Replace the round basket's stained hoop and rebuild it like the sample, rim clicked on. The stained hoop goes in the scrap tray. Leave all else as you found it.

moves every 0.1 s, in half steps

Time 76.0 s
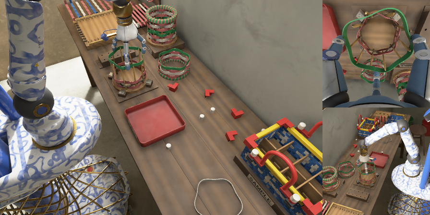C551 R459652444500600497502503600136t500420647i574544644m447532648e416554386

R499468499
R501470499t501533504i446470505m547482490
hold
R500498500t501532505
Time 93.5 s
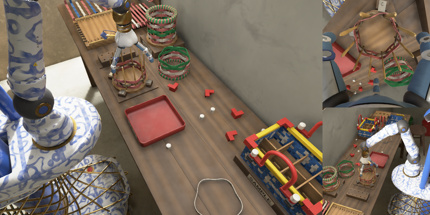C551 R458660443500600499560501580142t500404638i583548638m417548638e415555388

R500562500501500501500
R500558500
R500546500500500500500
R499528499
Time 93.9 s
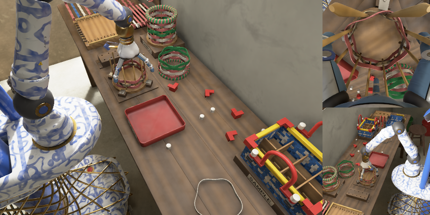C551 R458673443500600499560501580142t500404638i583548638m417548638e420558393

R499514499
hold
hold
Rt500502502i498499502m502499502
Rt500508506i493496506m507496506
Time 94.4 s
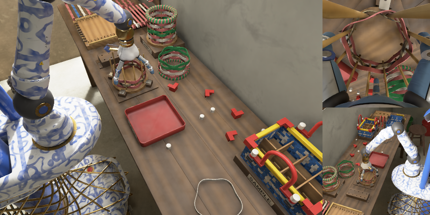C551 R458675442500600499560501580142t500404638i583548638m417548638e420559393

Rt500512508i490494508m510494508
Rt500512507i489493507m511493507
Rt500511504i488493505m512493505
Rt500506501i491495502m512493502
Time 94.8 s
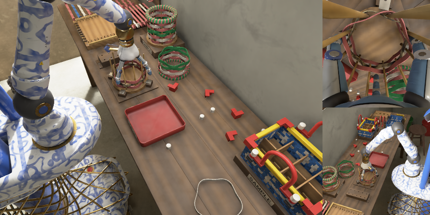C551 R458674442500600499560501580142t500415645i574543645m427542645e420559393

Rt500495497i501500500m509495501
Ri503501499m510494500
Rm510494500
Ri502501499m510494500
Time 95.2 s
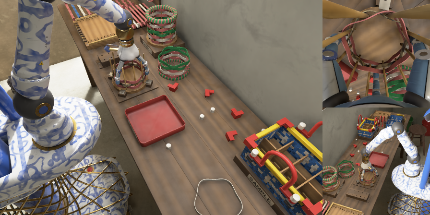C551 R458674442500600499560501580142t500412643i575543644m441534647e420559393

Rm510494500
Rt500515506i491495504m508496501
Rt500529508i473484508m525486500
Rt500541508i455474508m540477495
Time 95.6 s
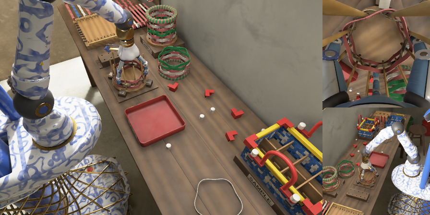C551 R458674442500600499560501580138t500419646i574543644m445532646e420559393

Rt500540505i451471506m545474491
Rm545475491
hold
Rt500537504m546476491
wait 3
Rt500527505i464478508m536482496
R500500503t500509503i488493505m512494501
Rt500499500i501500500m499500500
Rt500499500i501501499m499501500
Rt500499500i502501499m499501500
Ri502501498m499501500
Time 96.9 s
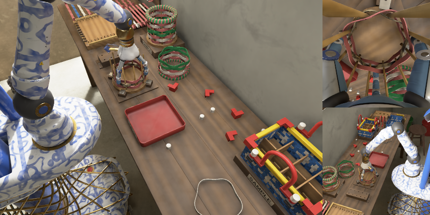C551 R458674442500600499560501580142t500417646i576545643m442532647e420559393

R500498500500500500500t500497499i505503496m495504500
R500486500t500491495i511505492m483511499
R500472500t500484490i516508489m475515492
R500462500t500488492m480512491
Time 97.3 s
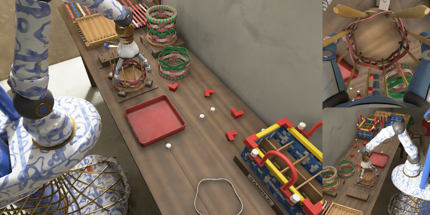C551 R458670442500600499560501580142t500406639i588551635m424544644e419558392

R500460500t500495496i506503495
R500460500i500499500
R499462499i497498502
R499462499i496498502
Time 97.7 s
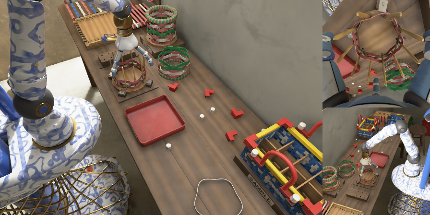C551 R458661442500600499560501580142t500403637i590552633m417548638e416555388

R500460500i496498503
R503460500i496498503
R501460499i496497504
R500462500
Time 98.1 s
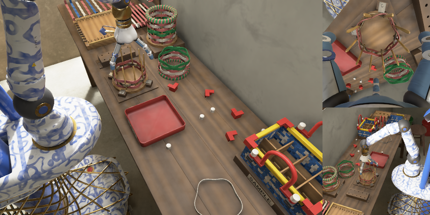C551 R458653442500600499560501580142t500404637i585549637m417548638e414554385

R500462500501500501500
R500464500
R500470500
R499482499
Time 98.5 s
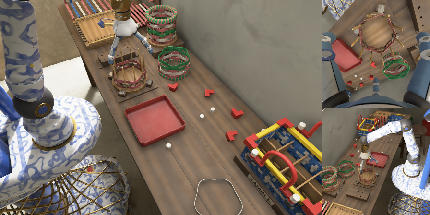C551 R458646442499600500560501580142t500404637i583548638m417548638e412553383

R500494500
hold
hold
hold
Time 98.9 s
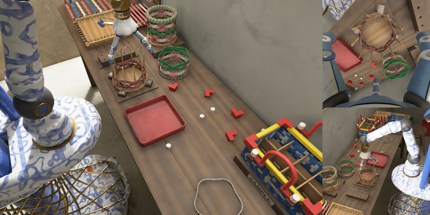C551 R458645442499600500560501580142t500404637i583548638m417548638e412553383

R507500502t500502502i496498503m504498503
R514500504t500508505i491495506m509495506
R517500504t500512508i488494508m512493508
R517500504t500512507i489494506m511493506
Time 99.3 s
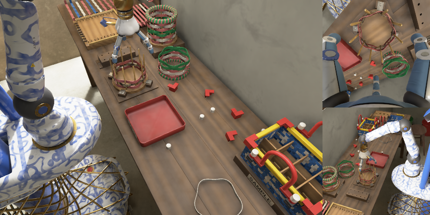C551 R461645443499600500560501580142t500412643i575543644m425543644e413553384

R515500505t500510505i490494504m510494504
R515500505t500508502i491494502m509495502
R518500505t500506501i490494501m510495501
R518500505t500505500i489494500m511494500
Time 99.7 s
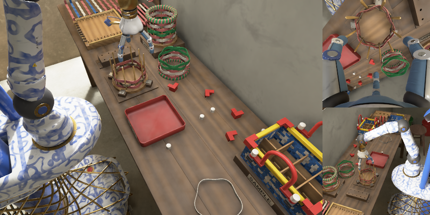C551 R464645444499600500560501580133t500423647i563536647m437536647e415554386

R517500504t500506500i490495500m510494500
R517500504t500509500i491495500m510494500
R517500504t500510500i490494500m510494500
R517500504t500509500i490494500m510494500
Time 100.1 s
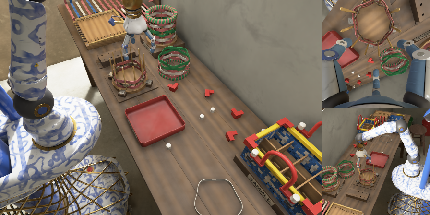C551 R468646445499600500560501580107t500433647i551530647m449529647e418556387

R517500504t500508500i490494500m510494500
R515500505t500508500i490494500m510494500
R515500505t500509500i490494500m510494500
R515500505t500509500i490494500m510494500
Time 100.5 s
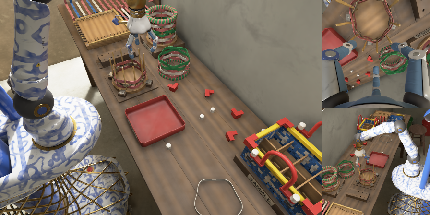C551 R472646446499600499560501580083t500443647i540523647m461523647e420557389

R510500502t500510500i490494500m511494500
Rt500510500i489494500m511494500
Rt500510500i489494500m511494500
Rt500512500i489494500m511494500
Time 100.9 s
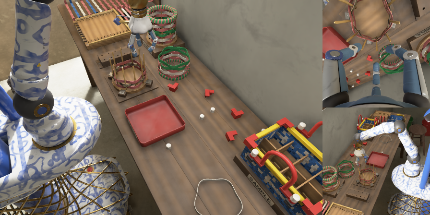C551 R472646447499600500560501580056t500455647i528516647m473516647e421557389

Rt500512500i489494500m511494500
Rt500513500i489493500m511494500
Rt500513500i489494500m510494500
Rt500513499i494497499m505497499
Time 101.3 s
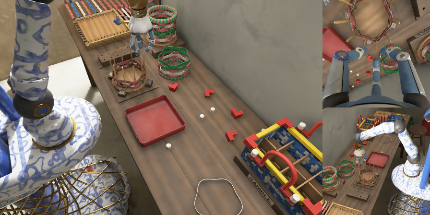C551 R472646447499600500560501580028t500471647i516509647m484509647e421557389

Rt500513499i495497499m504497499
Rt500513500
Rt500506497i489493495m511494495
Rt500516491i477486484m524486484
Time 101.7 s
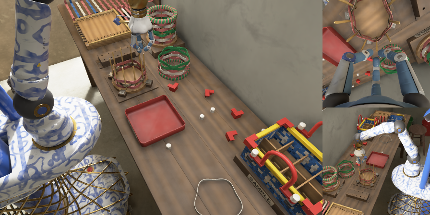C551 R472646447499600500560501580008t500484645i509505645m491505644e421557389

Rt500502500i501501501m499501501
Rt500508498i493497496m506497496
Rt500504500i495500498m504500498
Rt500497502i506504503m495504503
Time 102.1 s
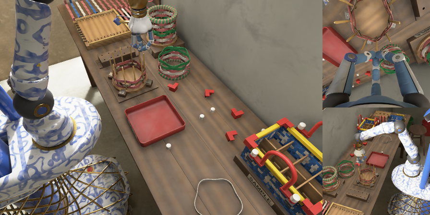C551 R472646447499600500560501580000t500490643i506502643m493503643e421557389

hold
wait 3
Ri500501500
hold
Rt500503500i496498500m503498500
